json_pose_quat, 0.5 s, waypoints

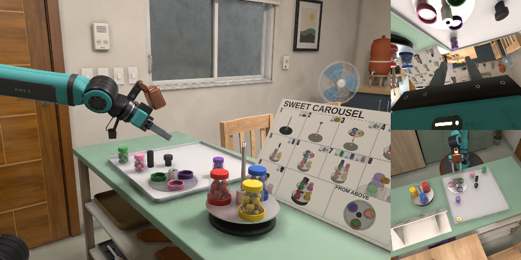R 573 -91 164, 81 1 -59, -3 100 -2, 44. Camera 328 -1010 400, 34 91 -23, 94 -35 0
{"arm": {"position": [0.573, -0.091, 0.164], "rotation": [0.452, -0.017, 0.892, -0.002], "gripper": 0.044}}

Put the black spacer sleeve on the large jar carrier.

{"arm": {"position": [0.561, 0.073, 0.114], "rotation": [0.429, -0.140, 0.890, 0.065]}}
